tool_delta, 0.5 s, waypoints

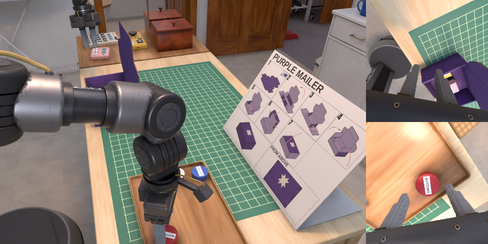R -40 554 406, 0 100 1, -17 1 -99, 68. L -370 462 1178, 11 98 -19, 94 -17 -31, 29. Base. Camera 624, 0 58 81, 100 0 0

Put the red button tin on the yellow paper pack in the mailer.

R500500549499500499500 L500500500 B500500500
